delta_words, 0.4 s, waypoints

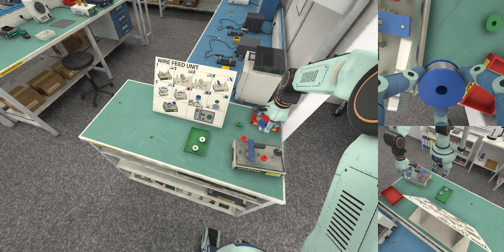R 349 569 400, 0 100 -1, 48 1 87, 43, tips 0 -29 146, 26 16 146, -25 14 146. Base. Camera 1525, 0 82 58, 100 0 0

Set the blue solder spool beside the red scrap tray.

R left 10 down 80 away 41 cw 22 close 15t500513495i484491493m515492494
